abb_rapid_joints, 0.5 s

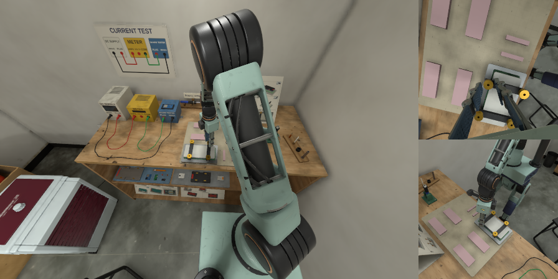R joints -34 37 -18 107 17 39 66, 483 161 76, 1 0 -100, -87 -50 -1, 34. Torso joints 362. Base. Camera -4 138 692, 63 3 -78, 4 -100 0
MoveAbsJ [-34.0,36.6,-18.2,106.6,17.1,39.1,66.0], vmax, fine, tool0;
g_MoveTo 34.0;
Set_torso [361.6];
Set_base [0.0,0.0,0.0];

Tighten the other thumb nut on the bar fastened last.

MoveAbsJ [-34.0,36.6,-18.2,106.9,17.2,38.7,66.0], vmax, fine, tool0;
g_MoveTo 14.0;
